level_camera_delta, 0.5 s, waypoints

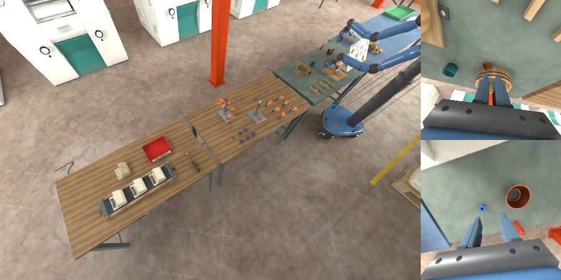R 1662 1299 2227, 0 100 0, -86 0 -51, 41. L 1283 1318 1724, -34 88 34, -70 0 -71, 14. Base. Camera 1446, 1 87 50, 100 -1 0

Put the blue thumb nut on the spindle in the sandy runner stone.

R499500499500500500500 L499501499500500500500 B488464500
